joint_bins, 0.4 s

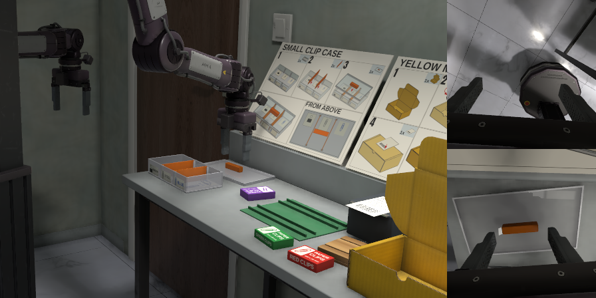R joints 15 3 3 64 -9 -78 24, 516 -251 859, 0 0 -100, -32 -95 0, 74. L joints -3 -1 9 96 -1 -93 -8, 431 279 932, 0 0 -100, 0 -100 0, 110. Torso joints 945. Base. Camera -912 -1031 1274, 84 48 -24, 50 -86 4

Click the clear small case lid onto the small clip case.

136 129 123 98 132 150 127 172 128 128 128 128 128 128 128 255 128 128 128 128
